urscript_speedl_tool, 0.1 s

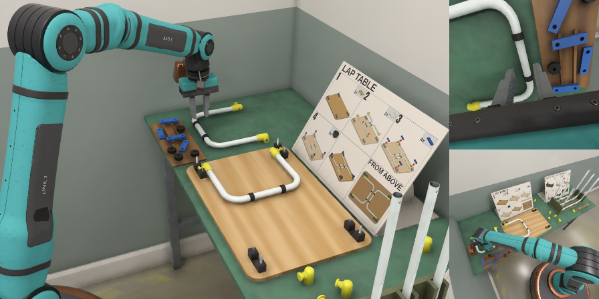R -86 769 1418, 0 100 0, -93 1 -35, 29. Camera 1546, -1 54 84, 100 1 0

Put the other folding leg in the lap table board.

speedl(in_tool([0.002, -0.005, 0.101, 0.00, 0.00, 0.00]), a=5)
rq_move(188)
